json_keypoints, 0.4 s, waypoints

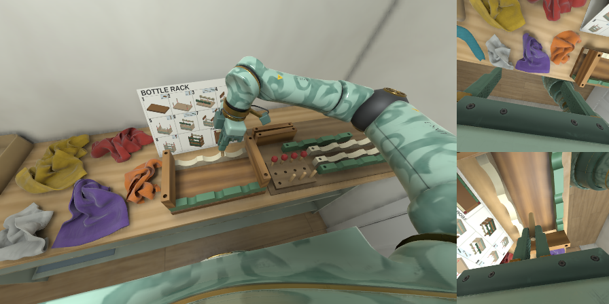R 430 -55 226, 0 29 -96, -100 0 0, 10. L 450 457 419, 0 0 -100, 0 -100 0, 110. Base. Camera 123 -14 595, 59 -12 -80, -20 -98 0
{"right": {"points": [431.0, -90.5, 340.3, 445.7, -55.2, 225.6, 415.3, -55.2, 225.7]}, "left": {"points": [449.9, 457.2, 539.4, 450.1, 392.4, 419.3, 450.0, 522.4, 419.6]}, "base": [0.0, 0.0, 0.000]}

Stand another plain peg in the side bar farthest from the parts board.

{"right": {"points": [480.7, 46.6, 339.9, 491.2, 82.5, 225.4, 471.2, 82.5, 225.3]}, "left": {"points": [449.7, 457.2, 539.5, 449.8, 392.3, 419.5, 449.8, 522.3, 419.6]}, "base": [0.0, 0.1, 0.000]}
